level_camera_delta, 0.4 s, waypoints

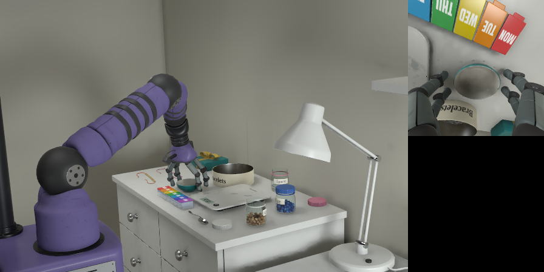R -74 578 1927, 14 97 18, -79 0 61, 100, tips 18 -58 147, 18 58 146, -18 58 147, -18 -58 147. Camera 1426, -1 21 98, 100 4 0

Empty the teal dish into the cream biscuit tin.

R497500502500500500501t500500500i500500500m500500500r500500500
